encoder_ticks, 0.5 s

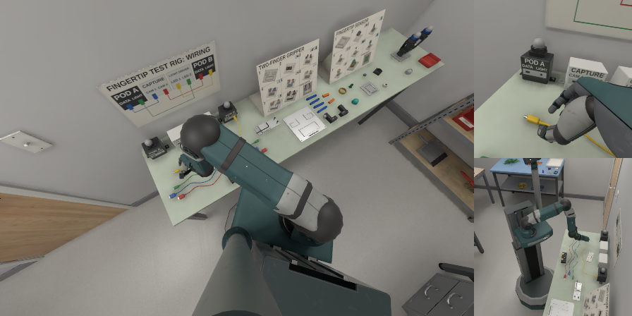R joints -74 65 110 -42 47, 176 548 47, -34 43 -84, 78 62 0, 15, tips 15 25 125, 16 69 125, 6 43 74. Torso joints 788. Base. Camera -6 188 894, 35 10 -93, 27 -96 0
1201,2784,3297,1566,2588,15,15,25,125,16,69,125,6,43,74,788,0,0,2048

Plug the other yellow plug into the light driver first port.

1179,2854,3194,1605,2575,13,14,27,124,15,66,125,6,43,74,788,0,0,2048
